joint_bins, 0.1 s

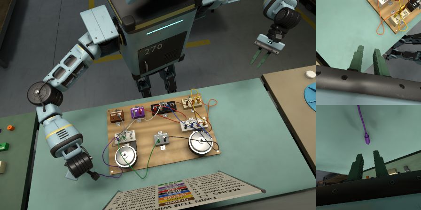R joints 74 70 -74 81 -117 104 -37, 372 -607 70, -36 -39 -85, 74 -67 0, 23. L joints 70 88 -52 119 114 -69 138, 378 343 230, 21 -53 -82, -93 -36 -1, 23. Torso joints 502. Base. Camera 701 -305 916, -44 18 -88, 46 89 -5

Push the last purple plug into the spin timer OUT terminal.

127 127 127 126 127 128 128 54 128 128 128 128 128 128 128 53 128 128 128 128
